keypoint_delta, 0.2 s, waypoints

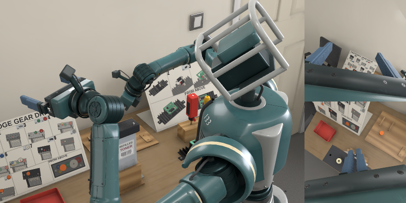R -138 862 1346, -51 85 13, 24 0 97, 8. L -261 505 896, -77 11 63, 62 -6 78, 110. Base. Camera 1184, 0 52 86, 100 0 0

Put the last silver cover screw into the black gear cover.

R469498438502501491494501477 L500500500 B500500500
